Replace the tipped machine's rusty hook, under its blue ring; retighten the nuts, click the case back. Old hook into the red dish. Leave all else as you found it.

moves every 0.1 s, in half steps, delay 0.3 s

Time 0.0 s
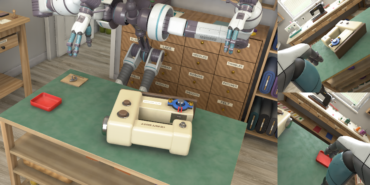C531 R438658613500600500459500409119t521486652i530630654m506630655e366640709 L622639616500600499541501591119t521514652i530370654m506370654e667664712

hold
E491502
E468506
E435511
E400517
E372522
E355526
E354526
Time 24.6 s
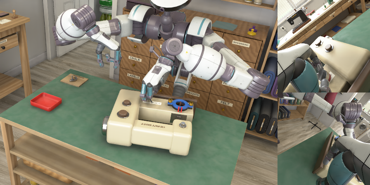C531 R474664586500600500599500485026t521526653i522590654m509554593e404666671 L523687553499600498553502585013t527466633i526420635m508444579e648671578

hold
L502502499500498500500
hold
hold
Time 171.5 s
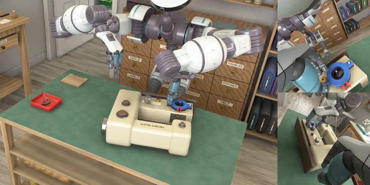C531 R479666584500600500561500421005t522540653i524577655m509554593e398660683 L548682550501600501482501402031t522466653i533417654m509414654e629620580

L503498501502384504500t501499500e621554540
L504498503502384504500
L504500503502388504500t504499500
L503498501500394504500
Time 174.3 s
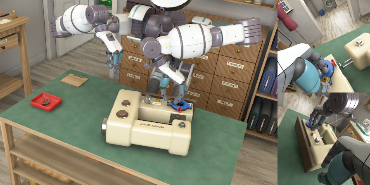C531 R479666584500600500561500421005t522540653i524577655m509554593e398660684 L548683550501600500400502507027t521466653i534419654m510419655e626611583

hold
hold
L502500499
hold
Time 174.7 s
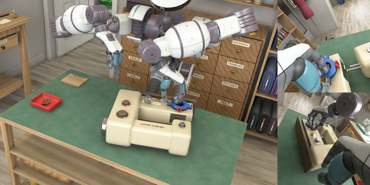C531 R479666584500600500561500421005t522540653i524577655m509554593e398660684 L548683550502600500401502486026t521466653i534419654m509419655e619602587

Lm500501500
L497500499i500504500m500505500
L495500498
L495502498i500505500m500505500
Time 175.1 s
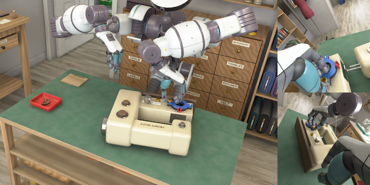C531 R479666584500600500561500421005t522540653i524577655m509554593e398660684 L548683550502600500401502486027t521466653i534419654m509419655e618601587

Li500505500m500505500
Li500505500m500505500
Li500505500m500506500
Li500505500m500506500
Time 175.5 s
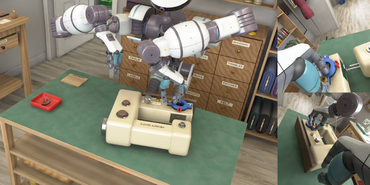C531 R479666584500600500561500421005t522540653i524577655m509554593e398660684 L547683550502600500401502486021t521465653i534423655m509425655e618601587

Li500505500m500506500
Li500506500m500501500
Li500506500m500500499
L497502499500514500500t500495499i499501499m500503498
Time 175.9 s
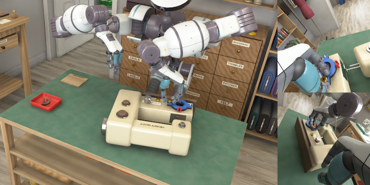C531 R479666584500600500561500421005t522540653i524577655m509554593e398660684 L547683550502600500401502486015t521465653i534429655m509431655e618601587

L497502499500536500500t501490498i499502498m500506497
L498502501500568500500t501486496i499504497m500508496e528490511
L500502500500594500500t501486496i499506497m499509496e559508506
L500500500501608502500e587534499
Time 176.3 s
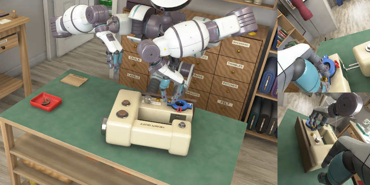C531 R479666584500600500561500421005t522540653i524577655m509554593e398660684 L547683550502600500400502492010t521463653i533433655m509432655e618601587

L500500500501612502500t500488497e609562494
L501500502499612503500e622580497
L501500502499612503500e626596501
L502500504499612503500e633616507
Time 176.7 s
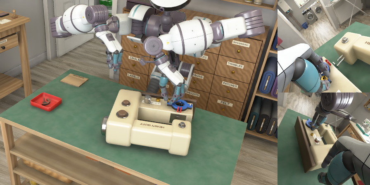C531 R479666584500600500561500421005t522540653i524577655m509554593e398660684 L547683550502600500415502553007t523460652i534433654m509433654e628603588

L505500502500612504500
L505500502500610504500
L504500500500606504500
L504500500502600504500t497489496m500506497e590554544
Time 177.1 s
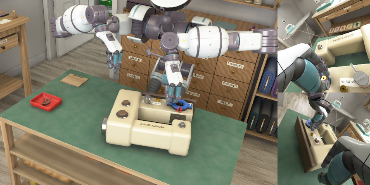C531 R479666584500600500561500421005t522540653i524577655m509554593e398660684 L546683550502600498477502597007t523460653i534433654m508433654e651621587

L504500500502592504500
L504500500502588504500
L506500499502584504500e535532520
L506500499502582504500
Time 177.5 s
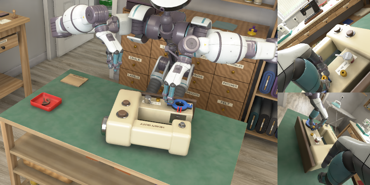C531 R479666584500600500561500421005t522540653i524577655m509554593e398660684 L546683550501600498547501588006t523459652i534432654m509433654e671634594

L505500497504580503500
L505502497504580503500e495522491
L505502497504580503500
L505502497503582501500
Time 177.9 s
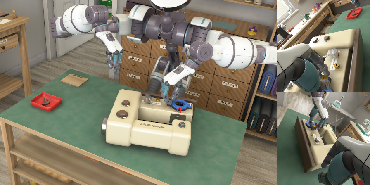C531 R479666584500600500561500421005t522540653i524577655m509554593e398660684 L546683550499600497588502548007t523459652i534432654m509432654e678640598

L505502497504588500500t497491498i498509497m499509496e452516462
L504502498504596500500
L503502496504604500500e420506448
L503502496502610499500
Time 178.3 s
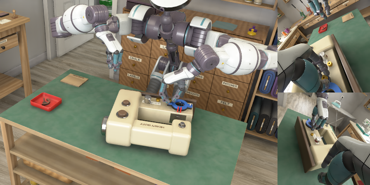C531 R479666584500600500561500421005t522540653i524577655m509554593e398660684 L546683550498600499600502494006t523458652i534431654m509432655e675644594

L503504496502612499500e393498444
L503504496503612496500e390488450
L503504496503612496500
L502504499503610496500e397490465
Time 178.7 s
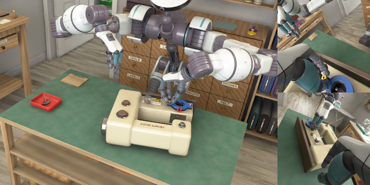C531 R479666584500600500561500421005t522540653i524577655m509554593e398660684 L547683550497600500571502430006t522458652i535431654m509432655e660646585

L501502497503594496500e413488474
L501502497500576496500e436444492
L503502496498566496500e447404506
L503502496498562496500e447384515
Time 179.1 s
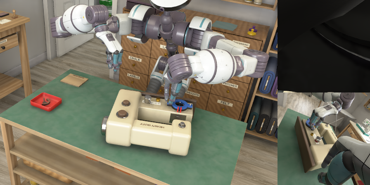C531 R479666584500600500561500421005t522540653i524577655m509554593e398660684 L547683550498600502503502400007t522459653i534432654m508433654e640645576

L503502496501560497500e450392521
L503500496501548497500e460420518
L503500496499526498500
hold
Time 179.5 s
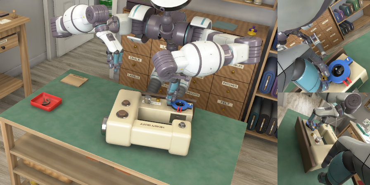C531 R479666585500600500561500421005t522540653i524577655m509554593e398660684 L547683550500600502459502409006t521460653i534433654m508433654e629630577

Li498505498
hold
Lt499491498m500507497
Lt500497499i500502499m500503499
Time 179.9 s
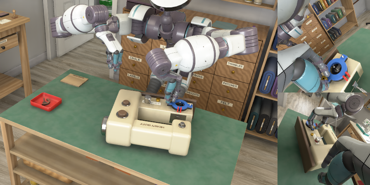C531 R479666584500600500561500421005t522540653i524577655m509554593e398660684 L547683550501600502444502417006t521460653i534434654m508433655e624620579

L501498497t500501500i501500500m500499500
hold
Lt500501500i500499500
Lm500500499
L501498497500498500500t500503500i500497500m500498500
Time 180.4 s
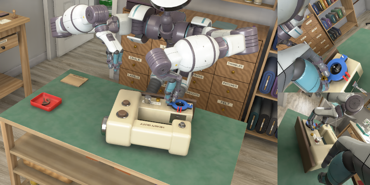C531 R479666584500600500561500421005t522540653i524577655m509554593e398660684 L547683550501600502444502417009t521461653i534432654m508431655e624620579

L501498497500480500500t500506500i500491500m500492499e506494504
L502498499500456500500t501507500i500487500m500486499
L502498499500426500500t501504500i499490500m500486499
L502500499500404500500t501500500m500494500e567532504
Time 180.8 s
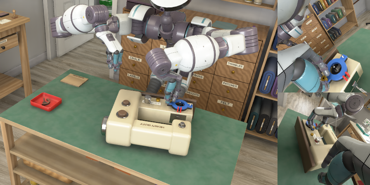C531 R479666584500600500561500421005t522540653i524577655m509554593e398660684 L547683550501600502445502416013t520463653i534430654m508429655e624620579

L504500498500390500500m501501501e593554507
L503500501501386502500t500497501e611572511
L503500501502386504500e621574522
L503498501500386504500m500501500e620558534
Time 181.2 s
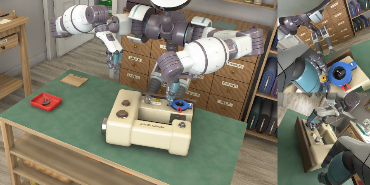C531 R479666584500600500561500421005t522540653i524577655m509554593e398660684 L547682550501600501495501400030t521467653i533419654m508416654e631622580

L503498501499386503500e616544544
L504498503499386503500t505501500
L505500502500392504500t504501500e599506558
L504498503501400506500t503501500
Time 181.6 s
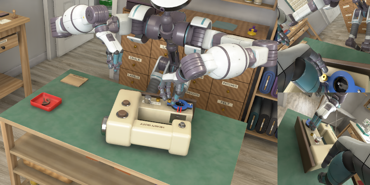C531 R479666584500600500561500421005t522540653i524577655m509554593e398660684 L546682549500600501567500425025t516464653i533419654m509418655e652634583

L499498503500410504500t500501500
L499498503499418503500t499500500e550486542
L498498501497424504500
L499498503497426504500e529492526
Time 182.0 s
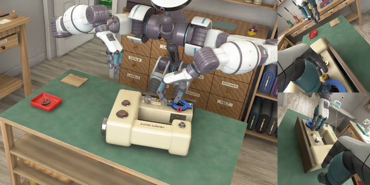C531 R479666584500600500561500421005t522540653i524577655m509554593e398660684 L547682550499600501599501488026t522465653i533419654m509419655e670635593

L499500503498426501500e518516509
L501500502498426501500e507532496
L500502500498422501500e492538484
L497500499497416499500e479536472
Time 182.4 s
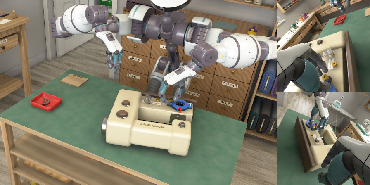C531 R479666584500600500561500421005t522540653i524577655m509554593e398660684 L547682550498600500592501539026t521465653i533419654m509419655e678633600

L497498499497410499500e454532458
L498498501497402499500
L498500501499396498500
L496500502499392498500
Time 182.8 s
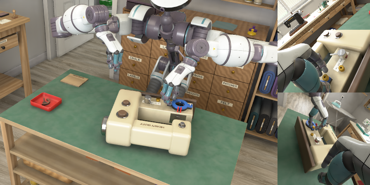C531 R479666584500600500561500421005t522540653i524577655m509554593e398660684 L547682550499600499558502582026t521465653i533419654m509419655e677639597

L496500500498388496500e384460444
L496500500500386496500e378440454
L496498500499386494500e379414469
L498498501499388494500e381398486
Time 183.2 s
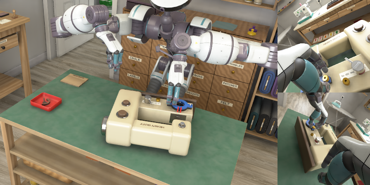C531 R479666584500600500561500421005t522540653i524577655m509554593e398660684 L547683550498600499490501600026t521465653i533419654m509419655e663639588

L500498500499386494500e385398498
L500496500500386496500e392404508
L499496498500388496500e403420511
L500498500501406497500e426448508
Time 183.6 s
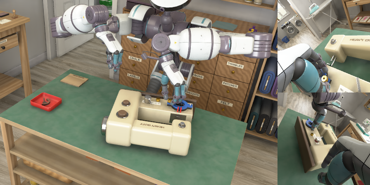C531 R479666584500600500561500421005t522540653i524577655m509554593e398660684 L547683550500600499424501565026t521465653i533419654m509419655e641624582

L502500499501430497500e446454514
L502500499502458499500e460454518
L500498500502478499500e470454520
hold
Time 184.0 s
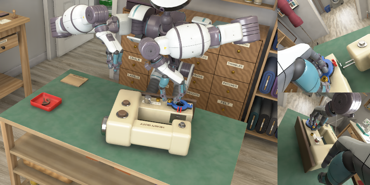C531 R479666584500600500561500421005t522540653i524577655m509554593e398660684 L547683550501600499400501500026t521465653i533419654m509419655e623609583

hold
hold
hold
L500498500
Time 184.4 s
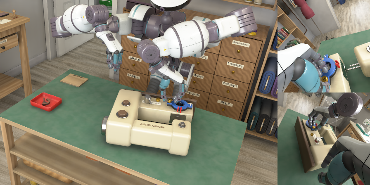C531 R479666585500600500561500421005t522540653i524577655m509554593e398660684 L547683550502600501401502486026t521465653i533419654m509419655e618601587

hold
hold
hold
L500500500
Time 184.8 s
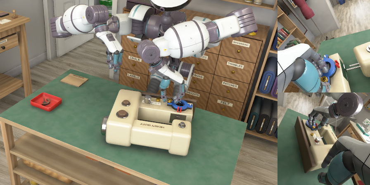C531 R479666584500600500561500421005t522540653i524577655m509554593e398660684 L547683550502600501401502486026t521465653i533419654m509419655e618602587

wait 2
L498500501t500497500i500501501m500503500
Lt500495500i500503501m500505500
Lt500495500i500504500m500506500
L500502500t500495500i500506500m500506500
Lt500500499i500506500m500506500
Lt500501500i500505500m500506500
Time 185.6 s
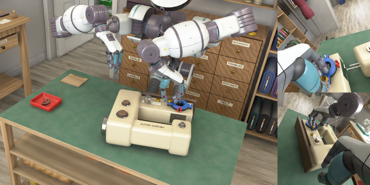C531 R479666584500600500561500421005t522540653i524577655m509554593e398660684 L547682550502600501401502486020t521462653i533420655m509422655e617601587

Lt500501500i500506500m500506500
Li500506500m500503500
Li500506500m500500499
L500500500500504500500t500498500i500503500m500502499
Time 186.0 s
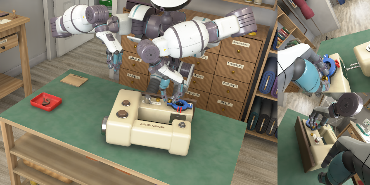C531 R479666584500600500561500421005t522540653i524577655m509554593e398660684 L547683550502600501401502486013t521462653i533427655m509429655e617602587

L500500500500522500500t500492498i500502498m499505498
L500500500500544500500t501487497i499504498m499507498e515490508
L500500500500574500500t501486496i499505497m499507497
L500500500500598500500t501486496i498506498m500508497e565514505
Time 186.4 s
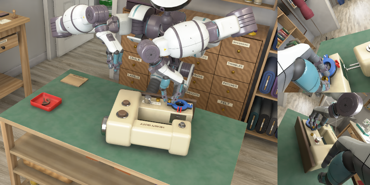C531 R479666584500600500561500421005t522540653i524577655m509554593e398660684 L547683550502600501401502488010t521462654i534432655m509430655e618602587

L501500502498610501500t501485495i498507497m500508496e592538501
L503500501499612503500t501483495i498508497m499509496e611560498
L501500502499612503500e623580499
L501500502501612502500t500484495e632604500
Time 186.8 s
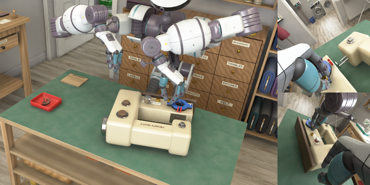C531 R479666584500600500561500421005t522540653i524577655m509554593e398660684 L547683550503600500409502541007t522459653i534431654m509432655e624601588

L503500501499612503500e634622508
L504500500500612504500
L504500500500608504500
L504500500502604504500
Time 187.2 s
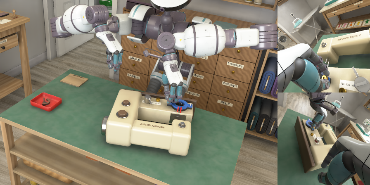C531 R479666584500600500561500421005t522540653i524577655m509554593e398660684 L546683550502600499464502593007t522459653i533431654m508432655e647616587

L504500500502598504500e585548544
L504500498502592504500
L504500498502588504500
L504500498502584504500
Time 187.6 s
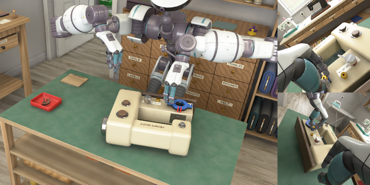C531 R479666584500600500561500421005t522540653i524577655m509554593e398660684 L546683550501600498536502593006t522458653i534431654m508432655e668633593

L504500498502580504500e517528507
L504502498504580503500
L504502498504580503500t498485495i498510496e487516487
L504502498504580503500
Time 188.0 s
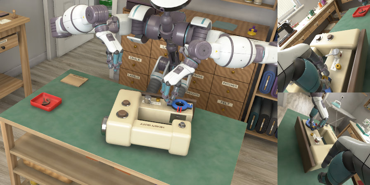C531 R479666584500600500561500421005t522540653i524577655m509554593e398660684 L546683550500600497583502556006t522458653i534431655m508432655e678640598

L504502498503584501500
L502502499504590500500e445514458
L501502497504598500500
L501502497504606498500e410508442
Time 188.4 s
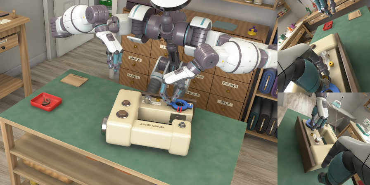C531 R479666584500600500561500421005t522540653i524577655m509554593e398660684 L547683550498600498600502505006t524458653i534430655m508432655e676643596

L502502499502612499500t496486495
L500502500502614499500t499485495i498510497e392500445
L501502502504614498500e388488451
L501502502503614496500e387482458
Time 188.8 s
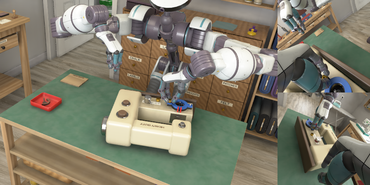C531 R479666584500600500561500421005t522540653i524577655m509554593e398660684 L547683550498600500580502440005t525457652i534430655m508433655e664646587

L502502504500606496500t493487496i497511496e398486466
L504502503500588496500i497512495m501503498e425476480
L504500503501572497500e443430498
L503500501501564497500t490487496m501499500e449396510
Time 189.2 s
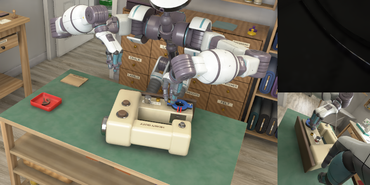C531 R479666584500600500561500421005t522540653i524577655m509554593e398660684 L546683550498600502515502401002t530455652i535428656m508437653e643645577

L506498499499562498500e454386519
L508500498498560496500t487487495m501495502e453396522
L510500497498544496500e466428517
L512500496497524495500e480462510
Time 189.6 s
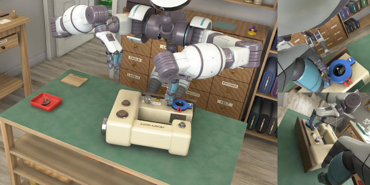C531 R479666584500600500561500421005t522540653i524577655m509554593e398660684 L546683550499600503467502406002t533456652i533426656m508441650e630634576

L512500494498508496500m499503499
Lt505485496i499514496m499505498
hold
Lt503491498i500509498m500501500
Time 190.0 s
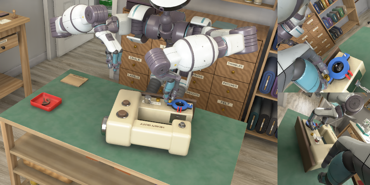C531 R479666585500600500561500421005t522540653i524577655m509554593e398660684 L545683551500600503445502417004t518456652i532427655m509436653e623620579

Lt500498499i500502499m500499500
L513498491t499500500i500499500m500498501
Lt500501499m500497500
Li501498500
Lt501501500m500497500
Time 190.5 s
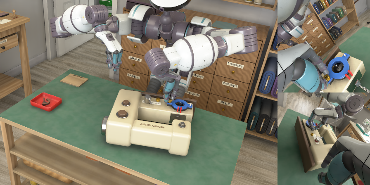C531 R479666585500600500561500421005t522540653i524577655m509554593e398660684 L545683551500600503445502417003t518456652i532427656m508439652e623619579

L510498493498494496500t501504500i502495499m500496500
L510496493498476496500t502509501i503491499m501488502
L511496495498450496500t503509501i503490499m501485502e523496506
L507498496499422498500t503505501i502494500e545502509
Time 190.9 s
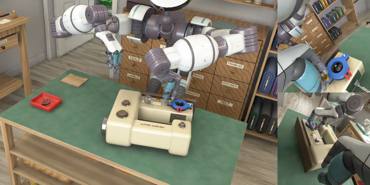C531 R479666584500600500561500421005t522540653i524577655m509554593e398660684 L545683551500600503445502417007t517458651i531426656m508436652e623619579

L502498499500402500500i501500500m500493501e572532506
L500498500500392500500t501499501e598560507
L503500501501390502500i500502500e611574511
L503500501501390502500e616572522
